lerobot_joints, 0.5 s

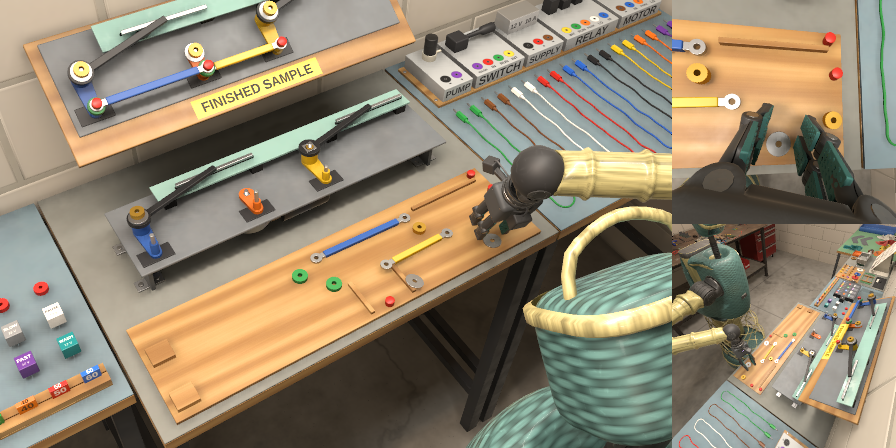R joints 160 85 21 137 -107 -80 71, 549 -433 44, 35 -13 -93, -35 -94 0, 39. Torso joints 538. Camera -17 416 1120, 51 -42 -75, -61 -79 3
{"j1.pos": 159.7, "j2.pos": 84.9, "j3.pos": 21.3, "j4.pos": 136.9, "j5.pos": -107.1, "j6.pos": -79.5, "j7.pos": 71.3, "grip.pos": 35, "t1.pos": 538.1}

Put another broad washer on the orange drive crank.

{"j1.pos": 150.3, "j2.pos": 86.2, "j3.pos": 28.7, "j4.pos": 137.0, "j5.pos": -109.6, "j6.pos": -79.2, "j7.pos": 71.7, "grip.pos": 35, "t1.pos": 544.2}
